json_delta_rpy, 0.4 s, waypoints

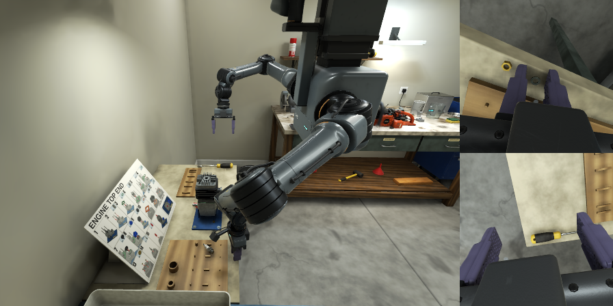R 400 -325 302, 0 26 -97, 100 0 -1, 94. L 335 222 12, 0 0 -100, -25 97 0, 25. Base. Camera 354 832 772, 1 -89 -46, -100 -1 0

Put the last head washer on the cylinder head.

{"left": {"position": {"x": 0.0, "y": 0.1, "z": -1.0}, "grip": 0.10}, "base": {"forward": 0.2, "left": 0.0, "turn_left": 0.0}}
